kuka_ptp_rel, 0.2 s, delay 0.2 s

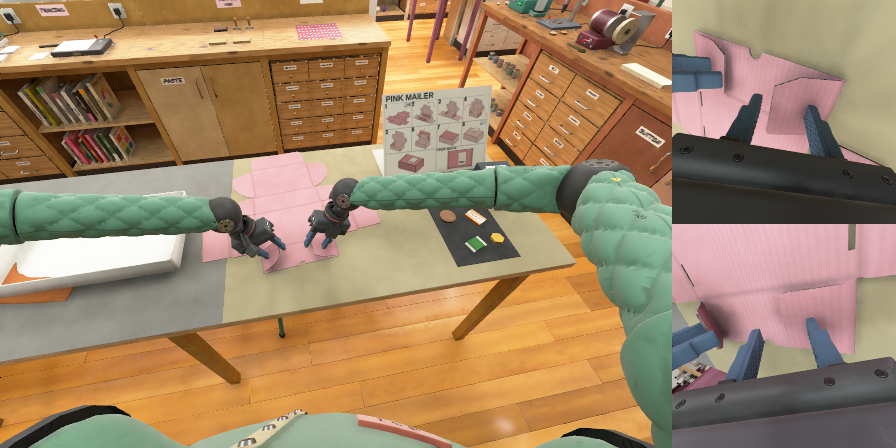R joints 71 28 -102 100 87 -50 51, 652 86 35, -15 44 -89, 27 -84 -46, 50. L joints 72 60 -106 118 69 -41 -100, 614 208 46, 13 -42 -90, -27 86 -44, 50. Torso joints 820. Base. Head 2 50. Camera 140 6 754, 64 2 -77, 4 -100 0

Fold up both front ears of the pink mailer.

R: PTP_REL {A1 1.85, A2 -0.02, A3 -0.77, A4 1.18, A5 -1.63, A6 -2.08, A7 2.64}
L: PTP_REL {A1 1.50, A2 0.23, A3 -0.09, A4 1.21, A5 -0.45, A6 -3.92, A7 1.39}
L: GRIP(49.8)
